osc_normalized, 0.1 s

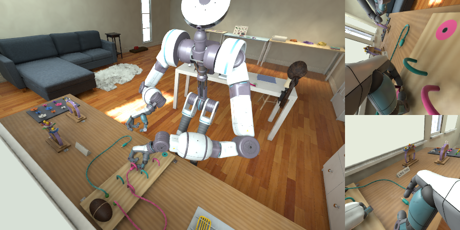R 500 -168 118, 54 30 -79, 48 -88 -1, 23, tips 24 28 133, 25 89 135, 9 54 93. L 648 -42 26, 54 -2 -84, 4 100 0, 7, tips 24 -38 133, 27 -78 135, 9 -54 93. Base. Camera 1014 422 813, -69 -43 -59, -57 82 5

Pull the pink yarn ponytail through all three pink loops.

[0.000, 0.000, 0.000, 0.000, 0.000, 0.000, 0.61, 0.000, 0.000, 0.000, 0.000, 0.000, 0.000, 0.000, 0.000, 0.000, 0.001, 0.000, -0.003, 0.000, 0.000, 0.000, 0.96, 0.000, -0.007, 0.001, 0.000, 0.014, 0.002, 0.000, 0.000, 0.000, 0.000, 0.000, 0.000]
